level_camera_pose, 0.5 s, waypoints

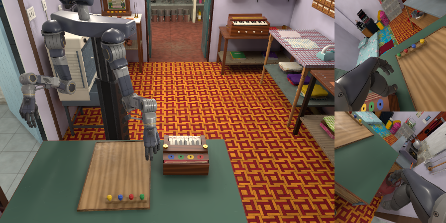R -738 892 1211, 0 100 0, 11 0 -99, 64, tips 15 7 125, 24 86 125, 6 86 125, -10 40 66, -22 39 59. L -92 910 965, -1 100 1, -15 -1 99, 36, tips 15 -21 124, 24 -72 126, 6 -72 125, -10 -41 65, -22 -39 59. Base. Camera 1890, 0 56 83, 100 0 0
R316723553500600500511500401064t500500500i500500500m500500500r500500500l500500500 L477728491499600501485499599036t500500500i500500500m500500500r500500500l500500500 B500500500

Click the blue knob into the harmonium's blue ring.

L448741452499600501488499599036m500499500r500501500
